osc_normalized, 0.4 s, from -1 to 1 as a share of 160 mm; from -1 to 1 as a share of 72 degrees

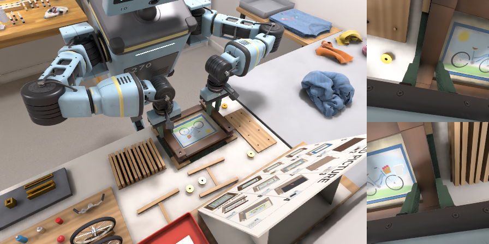R 421 -100 59, 0 0 -100, -1 -100 0, 31. L 422 121 61, 0 0 -100, -1 -100 0, 31. Base. Camera 903 -303 706, -57 33 -75, 52 86 -1

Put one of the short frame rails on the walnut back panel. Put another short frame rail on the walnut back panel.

[0.002, -0.008, -0.076, 0.000, 0.000, 0.000, 0.62, 0.002, 0.008, -0.075, 0.000, 0.000, 0.003, 0.62, 0.000, 0.000, 0.000]
